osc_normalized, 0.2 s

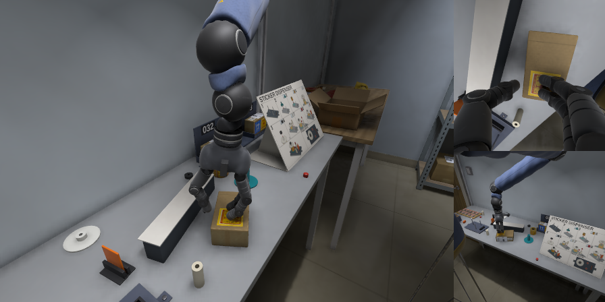R 642 -82 88, 13 4 -99, -96 -25 -13, 36, tips 0 -30 177, 15 27 178, -15 29 178. Base. Camera 487 318 458, 28 -85 -45, -95 -30 -3

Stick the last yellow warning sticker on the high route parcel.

[0.050, 0.016, -0.017, 0.012, 0.002, -0.023, 0.54, 0.000, 0.000, 0.000, 0.000, 0.008, -0.002, 0.000, 0.000, 0.000, 0.000, 0.000, 0.000]
